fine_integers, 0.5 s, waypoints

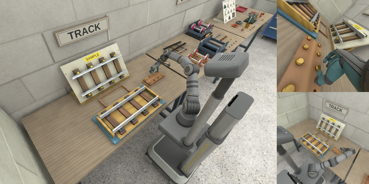R 534 -137 37, 3 5 -100, 42 91 6, 17, tips 14 19 90, 14 60 91, 5 36 62. Base. Camera -126 750 969, 46 -49 -74, -69 -72 4
53434,-13708,3673,6691,30542,844,1654,1364,1888,9028,1409,5967,9117,529,3636,6222,0,0,0

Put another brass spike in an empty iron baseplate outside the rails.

53365,-13621,2045,6858,30584,782,1665,1364,1849,9085,1422,6002,9205,531,3650,6183,0,-6,0
